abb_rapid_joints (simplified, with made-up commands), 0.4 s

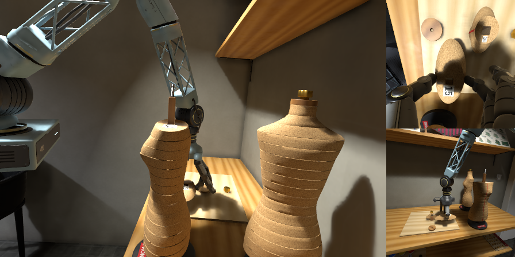R joints 17 41 19 118 -31 25 51, 636 -26 85, 2 -1 -100, 90 -43 3, 62, tips 0 -44 175, 30 95 176, 0 41 178, -30 102 174. Torso joints 529. Camera 329 -734 449, 40 90 -17, 92 -40 7
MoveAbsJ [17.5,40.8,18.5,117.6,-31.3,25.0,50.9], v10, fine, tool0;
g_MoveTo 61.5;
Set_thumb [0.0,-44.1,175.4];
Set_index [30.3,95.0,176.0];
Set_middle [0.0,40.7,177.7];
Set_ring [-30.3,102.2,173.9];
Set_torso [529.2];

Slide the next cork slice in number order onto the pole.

MoveAbsJ [26.5,30.8,26.9,118.7,-25.0,34.9,42.5], v300, fine, tool0;
g_MoveTo 46.9;
Set_thumb [0.0,-17.7,169.4];
Set_index [30.3,94.9,176.0];
Set_middle [0.0,1.3,165.2];
Set_ring [-30.3,107.9,169.7];
Set_torso [527.7];
